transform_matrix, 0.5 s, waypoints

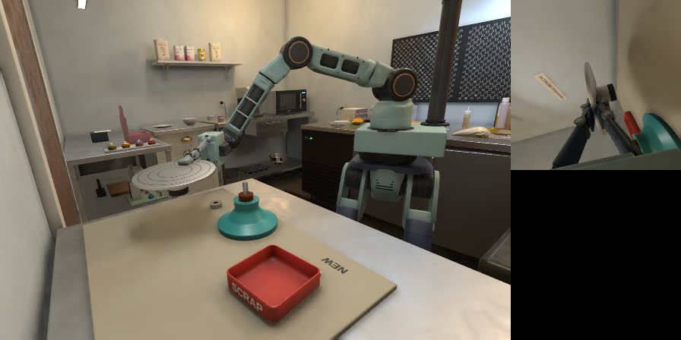R 651 -376 147, 95 30 -4, -4 0 -100, 6. Camera 1077 101 306, -80 -53 -28, -53 84 -5
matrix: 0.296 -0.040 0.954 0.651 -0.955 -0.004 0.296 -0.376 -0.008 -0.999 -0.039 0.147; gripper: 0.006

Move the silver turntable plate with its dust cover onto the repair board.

matrix: 0.164 -0.053 0.985 0.679 -0.986 0.007 0.164 -0.425 -0.016 -0.999 -0.051 0.077; gripper: 0.000
